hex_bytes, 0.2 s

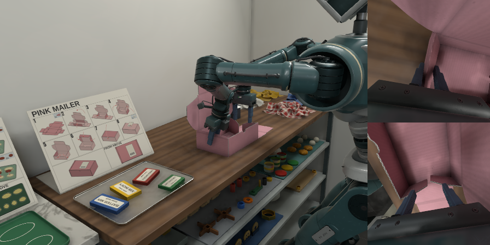R 249 474 1428, -1 100 0, -75 0 66, 66. L 97 510 1262, -22 96 19, 66 0 75, 24. Base. Camera 1340, -1 32 95, 100 4 0

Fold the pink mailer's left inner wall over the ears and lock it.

8018087FF8008008006578017AC80D96E90A887D36800800800
